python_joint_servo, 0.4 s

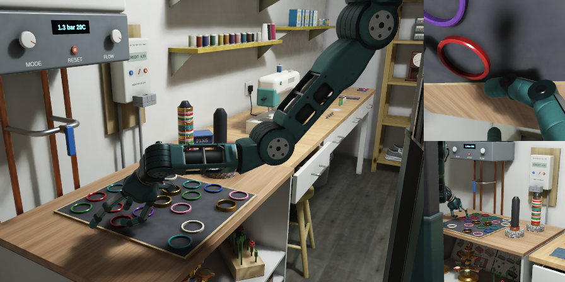R joints -25 33 59 -49 -76 -71, 640 153 29, 44 7 -89, -33 94 -9, 95, tips 0 -81 152, -2 -1 144, -73 42 153. Torso joints 684. Base. Camera 224 960 523, 21 -93 -30, -98 -22 0
arm.servo_j([-0.440, 0.582, 1.034, -0.857, -1.335, -1.231])
arm.gripper.move(0.095)
arm.move_thumb(0.000, -0.081, 0.152)
arm.move_index(-0.002, -0.001, 0.144)
arm.move_middle(-0.073, 0.042, 0.153)
torso.move(0.684)
base.move(0.000, 0.000, 0.000)

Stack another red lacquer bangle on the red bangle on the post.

arm.servo_j([-0.438, 0.624, 0.894, -0.877, -1.268, -1.153])
arm.move_index(-0.003, -0.001, 0.143)
